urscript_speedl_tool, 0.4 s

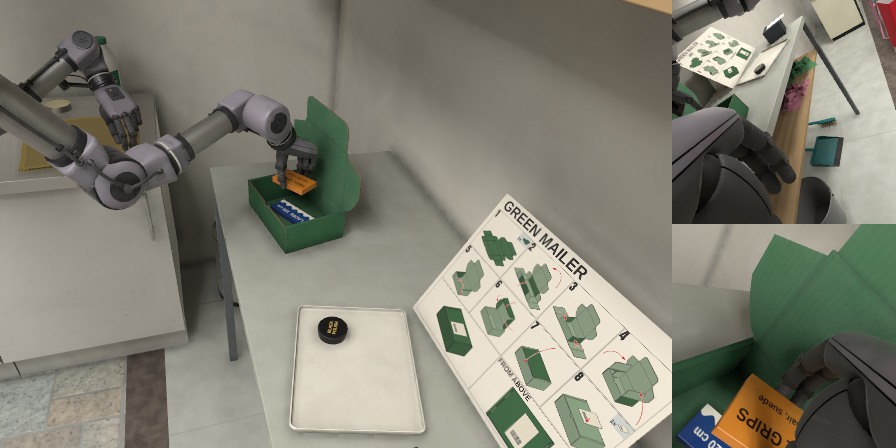R -63 603 1008, 0 100 0, 59 0 81, 50, tips 16 14 124, 23 79 126, 5 79 125, -12 43 56, -28 40 51. L -510 593 1123, 9 99 -5, -73 10 67, 36, tips 15 -21 124, 23 -72 125, 5 -72 125, -11 -40 66, -27 -38 60. Base. Camera 722, 4 59 81, 100 -7 0

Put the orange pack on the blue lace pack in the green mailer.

speedl(in_tool([0.007, 0.004, 0.001, 0.00, 0.00, -0.02]), a=5) # right
rq_move(161) # right
set_thumb([0.000, 0.000, 0.000]) # right
set_index([0.000, 0.000, 0.000]) # right
set_middle([0.000, 0.000, 0.000]) # right
set_ring([0.000, 0.000, 0.000]) # right
set_little([0.000, 0.000, 0.000]) # right
speedl(in_tool([0.000, 0.000, 0.000, 0.00, 0.00, 0.00]), a=5) # left
rq_move(160) # left
set_thumb([0.000, 0.000, 0.000]) # left
set_index([0.000, 0.000, 0.000]) # left
set_middle([0.000, 0.000, 0.000]) # left
set_ring([0.000, 0.000, 0.000]) # left
set_little([0.000, 0.000, 0.000]) # left
set_base([0.000, 0.000, 0.000])
